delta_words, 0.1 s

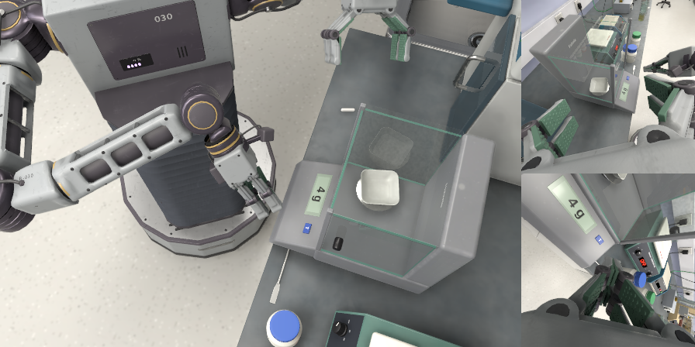R -7 874 323, 48 72 -51, 6 -60 -80, 0. L 171 703 528, 1 66 -75, -98 -16 -16, 112. Camera 1021, -2 91 41, 100 2 0

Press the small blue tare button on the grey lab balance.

R right 27 down 33 near 7 tipnear 5 ccw 3 tipleft 5 L right 0 tipaway 0
